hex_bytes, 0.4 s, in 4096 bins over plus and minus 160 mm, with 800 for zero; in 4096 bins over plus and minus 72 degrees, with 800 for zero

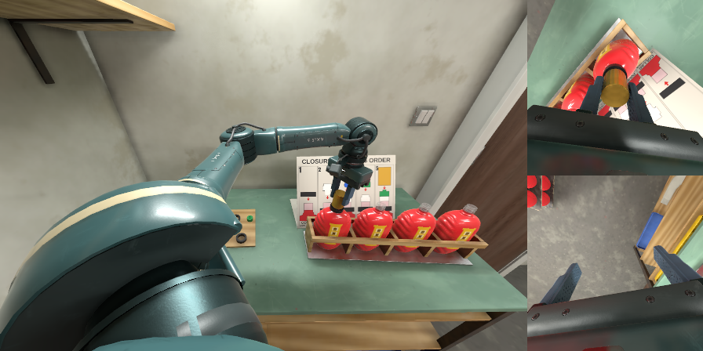R 455 246 -142, 0 100 0, -56 0 83, 110. L 236 350 424, 0 100 0, -48 0 88, 35. Base. Head 56 32. Camera 589, 0 54 84, 100 0 0

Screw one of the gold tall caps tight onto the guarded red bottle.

8008008008008008000007FE7FE8048077F68178AF800800800800800
